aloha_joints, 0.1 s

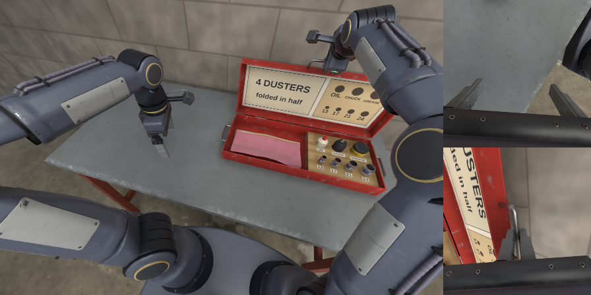R joints -34 34 -26 58 -17 47 -75, 693 -145 314, 75 -1 -66, 66 0 75, 9. L joints -48 -9 -39 106 -25 85 -57, 329 284 183, 0 0 -100, -94 -35 0, 110. Torso joints 384. Base. Camera 44 23 591, 59 18 -79, 29 -96 0
[-0.838, -0.159, -0.678, 1.858, -0.444, 1.477, -0.991, 1.00, -0.586, 0.589, -0.460, 1.011, -0.293, 0.820, -1.311, 0.08, 0.384, 0.000, 0.000, 0.000]

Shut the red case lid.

[-0.838, -0.158, -0.678, 1.858, -0.444, 1.477, -0.991, 1.00, -0.631, 0.536, -0.475, 1.081, -0.324, 0.843, -1.291, 0.00, 0.384, 0.000, 0.000, 0.000]
